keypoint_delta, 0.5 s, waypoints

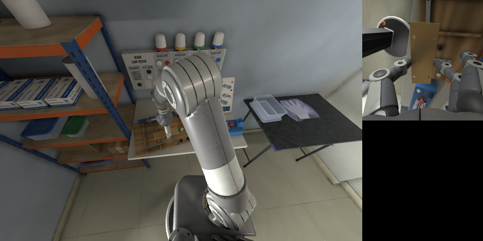R -93 691 445, 4 99 -14, -30 15 94, 54, tips 0 -40 176, 30 98 175, 0 37 178, -30 94 176. Base. Camera 1683, 0 79 61, 100 0 0

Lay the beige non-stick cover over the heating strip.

R698497540480510531499496507t500510498i500500500m500484497r500500500
